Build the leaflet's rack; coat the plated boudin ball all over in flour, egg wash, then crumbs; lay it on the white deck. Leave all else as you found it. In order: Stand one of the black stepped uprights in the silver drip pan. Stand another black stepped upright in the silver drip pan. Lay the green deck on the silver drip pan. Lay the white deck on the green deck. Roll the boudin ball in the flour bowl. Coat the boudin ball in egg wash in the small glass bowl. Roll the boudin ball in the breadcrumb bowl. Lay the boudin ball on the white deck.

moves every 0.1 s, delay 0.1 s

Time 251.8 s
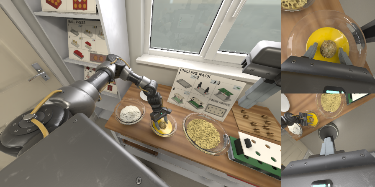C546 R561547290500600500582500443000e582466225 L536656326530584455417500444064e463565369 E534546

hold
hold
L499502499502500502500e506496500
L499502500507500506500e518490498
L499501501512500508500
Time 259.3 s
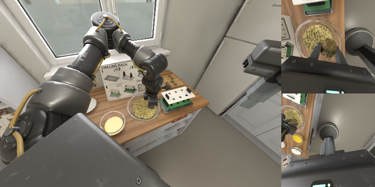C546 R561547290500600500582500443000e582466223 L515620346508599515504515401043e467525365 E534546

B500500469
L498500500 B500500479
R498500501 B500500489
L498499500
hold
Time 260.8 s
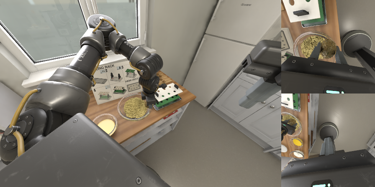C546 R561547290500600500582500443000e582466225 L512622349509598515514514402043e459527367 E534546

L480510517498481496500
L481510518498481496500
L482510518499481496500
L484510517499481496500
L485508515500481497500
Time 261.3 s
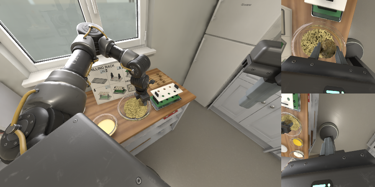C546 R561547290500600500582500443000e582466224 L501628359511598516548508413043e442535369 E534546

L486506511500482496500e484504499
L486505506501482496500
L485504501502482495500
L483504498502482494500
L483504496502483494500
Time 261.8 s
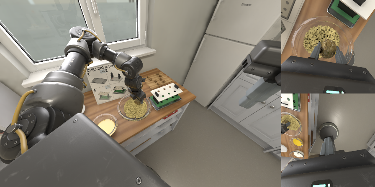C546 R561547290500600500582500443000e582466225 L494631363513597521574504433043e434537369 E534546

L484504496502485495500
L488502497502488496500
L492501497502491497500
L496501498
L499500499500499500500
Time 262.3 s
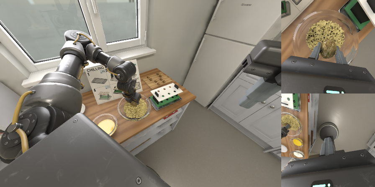C546 R561547290500600500582500443000e582466224 L488632361515595527587500450043e430539368 E534546

hold
L500499500
hold
L500502501501498500500
L500507502503494499500
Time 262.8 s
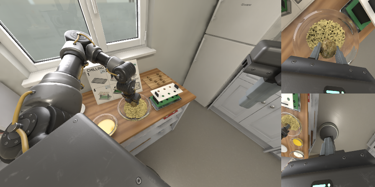C546 R561547290500600500582500443000e582466224 L488632361515595527587500451043e429539368 E534546

L500512504505489499500
L500515505507485499500
L501517506509483498500
L501518506509483498500e545511504
L501518506509483498500e550508501
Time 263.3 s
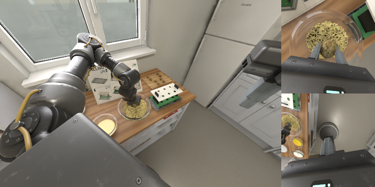C546 R561547290500600500582500443000e582466224 L488638363511592538595502469043e441543370 E534546

L500518506509483498500e558503497
L500519505508484498500e555509495
L501519504507486498500e550511493
L500520502505490499500e535516494
L499521502503494499500e521517497
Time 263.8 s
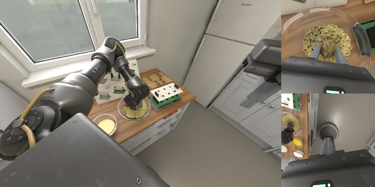C546 R561547290500600500582500443000e582466224 L488648366501585552600500497043e466547369 E534546

L498517500497498500500
L499511496489500500500
L500504494483500500500e446500509
L500502494481500499500e442501507
L500502494480500499500e449503504
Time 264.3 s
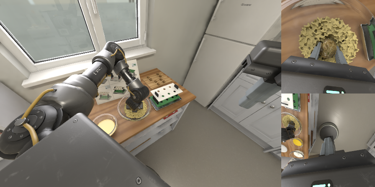C546 R561547290500600500582500443000e582466224 L488655365498591541600501502043e454552371 E534546

L501501494480500499500e458503501
L501502493480500499500e467503499
L500500494480500499500
L500500494481500499500
L500500494481500499500
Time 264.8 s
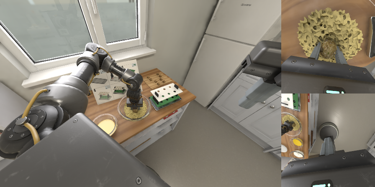C546 R561547290500600500582500443000e582466225 L488656362499599511600501502043e440553371 E534546

L500500493481500499500
L500500493480500499500
L501499494481500499500
L501499494481500500500
L500499495485500500535
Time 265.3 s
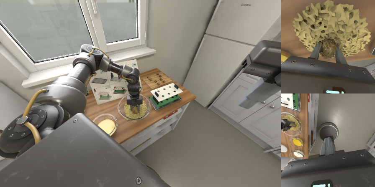C546 R561547290500600500582500443000e582466225 L488656359501597474600500502043e437555371 E534546

L500500497492500500500
L500500499
hold
L500500500500500500500
L500500500
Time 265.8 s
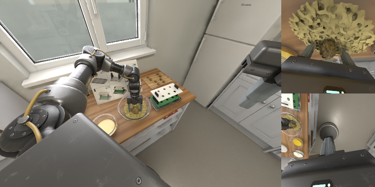C546 R561547290500600500582500443000e582466225 L488656358501593464600500502078e437556371 E534546

L500497501503502499500
L500492502510505497500
L500488504516508496500
L500486504518508496500
L500486504517508496500e493485498
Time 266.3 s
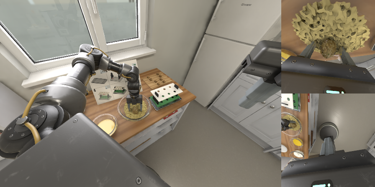C546 R561547290500600500582500443000e582466225 L488652359502598478600496494078e434552370 E534546

L501487504517509496500
L501490504518509496500
L500493504518508496500
L500496504517508496500
L500499504517509496500
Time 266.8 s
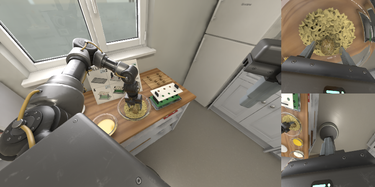C546 R561546290500600500582500443000e582466224 L488647361508600505598494479078e431547370 E534546

L500500504517509496500
L501500504517508496500
L501499504518508495500
L501499504518509495500
L500499504518509496500e497520499
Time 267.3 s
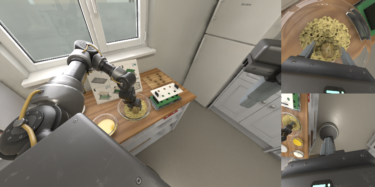C546 R561546290500600500582500443000e582466224 L488646363518593532593495463078e431550370 E534546

L500499504518508496500e495525499
L501500503514507496500e492519498
L501500502e494509499
Re500499500 Le499503500
Re501497501
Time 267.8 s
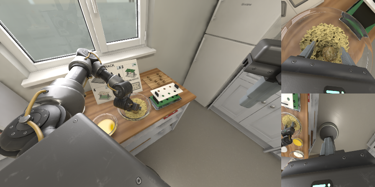C546 R561546290500600500582500443000e582466224 L489645364529581551587500451078e429558369 E534546

hold
hold
hold
hold
hold
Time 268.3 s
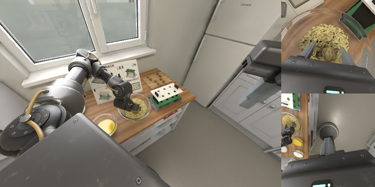C546 R561547290500600500582500443000e582466224 L489646365529581551587500451078e428559369 E534546

hold
hold
L500506490
L500512483501500500489
L500516485
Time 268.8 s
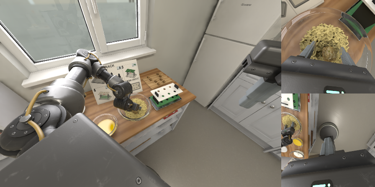C546 R561547290500600500582500443000e582466225 L489647363529581551587499451078e430560369 E534546

L501517493
L500512498
hold
hold
L500500499499500500478
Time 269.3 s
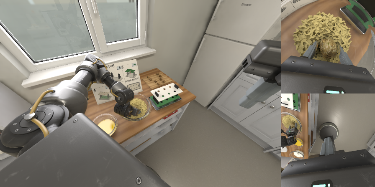C546 R561547290500600500582500443000e582466224 L489653359529581552587500451067e434566370 E534546

hold
L500500500500500500500
hold
hold
hold
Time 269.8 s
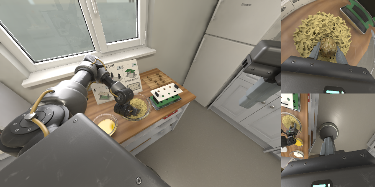C546 R561547290500600500582500443000e582466225 L489653359529581551587500451046e433566369 E534546

L500500500499500501500
L499501501493500504500
L499503502487500508500
L499503503483500509500
L499503502482500510500
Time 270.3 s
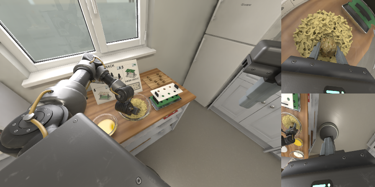C546 R561547290500600500582500443000e582466225 L489654360524586544587500451045e432563370 E534546

L499502502482500510500
L499502502482500510500
L499502502483500509500
L499502502483500509500
L498501501482500510500
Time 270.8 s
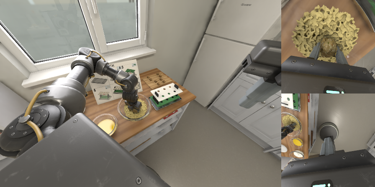C546 R561547290500600500582500443000e582466225 L488655361509598516587500451045e433557370 E534546

L498500502482500510500e519492503
L498500502482500510500
L499500502483500510500
L498501502482500510500
L498500502482500510500
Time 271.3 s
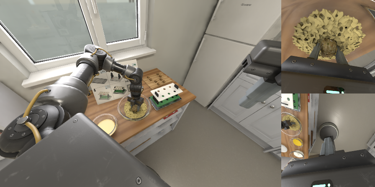C546 R561547290500600500582500443000e582466225 L487655362490598482587500451045e444555371 E534546

L498500502483500510500
L499499502483500510500
L499500501483500510500e546506495
L500499501484500509533
L500499502490500506500
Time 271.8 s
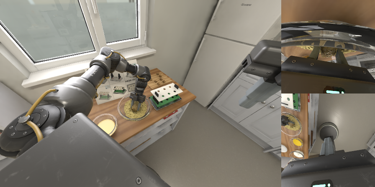C546 R561547290500600500582500443000e582466225 L487655363474585454587500451045e464558369 E534546

hold
hold
hold
hold
L500499500
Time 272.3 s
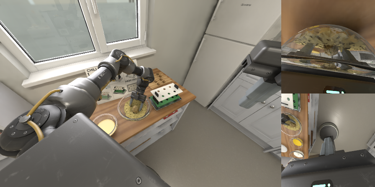C546 R561547290500600500582500443000e582466225 L487655363471581449587500451078e468560369 E534546

L500496501506497498500
L501492501514495496500
L500490501518493495500e457479506
L501489501519492495500
L501489501519492495500
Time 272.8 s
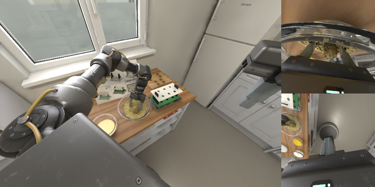C546 R561547290500600500582500443000e582466224 L487653364477589461590504457078e457554371 E534546

L502489502519493495500
L501491502518493495500
L501493502518493495500
L500496502519493495500
L500498502519493495500
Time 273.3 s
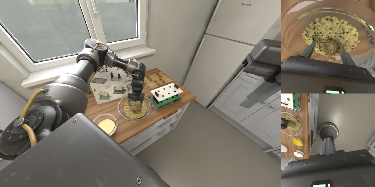C546 R561547290500600500582500443000e582466224 L487648365489599490595508471078e443548371 E534546

L501499501519492496500
L501500501518492496500
L501500501518493496500
L500500502518493496500
L499500502519493496500
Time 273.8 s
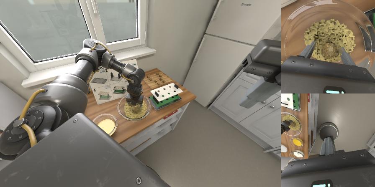C546 R561547290500600500582500443000e582466224 L487647365496598521599507487078e442548371 E534546

L500500501519493496500e539499499
L501499501519493496500e558491495
Re500500500 L501498502518493496500e567489491
L500498501512496497500
hold
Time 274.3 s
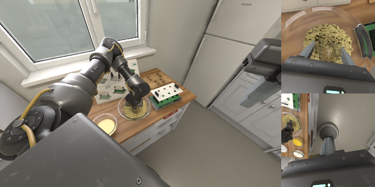C546 R561546290500600500582500443000e582466224 L487647366499586551600501500078e465547369 E534546

hold
hold
hold
L501500500
hold
